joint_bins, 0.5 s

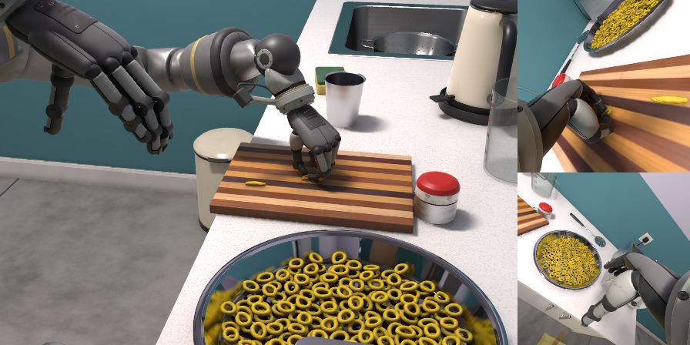R joints 138 47 -80 124 -93 96 -104, 526 -115 287, 0 0 -100, 100 0 0, 81, tips 13 -10 103, 18 89 104, 3 90 105, -11 90 102, -24 88 86. L joints 61 54 -31 95 75 -71 -17, 657 293 15, 0 0 -100, -76 65 0, 1, tips 15 -28 91, 15 -47 92, 6 -37 58, -8 -34 52, -18 -34 47. Torso joints 191. Camera 747 -549 510, -18 85 -50, 98 20 -1

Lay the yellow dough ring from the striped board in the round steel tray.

128 128 128 128 128 128 128 255 128 128 128 128 128 128 128 128 128 128 128 128 128 128 128 152 116 123 133 121 108 148 0 128 128 128 129 129 128 128 128 128 128 128 128 128 128 128 128
